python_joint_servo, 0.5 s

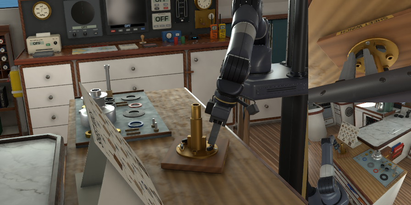R joints -61 75 33 -18 74 -86, 436 535 911, 24 -17 -96, 48 88 -3, 18. Torso joints 581. Base. Camera 786 1547 1368, -17 -94 -30, -98 19 -6
arm.servo_j([-1.056, 1.314, 0.570, -0.307, 1.298, -1.499])
arm.gripper.move(0.018)
torso.move(0.581)
base.move(0.000, 0.000, 0.000)

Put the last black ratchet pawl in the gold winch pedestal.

arm.servo_j([-1.058, 1.324, 0.559, -0.310, 1.303, -1.499])
arm.gripper.move(0.013)
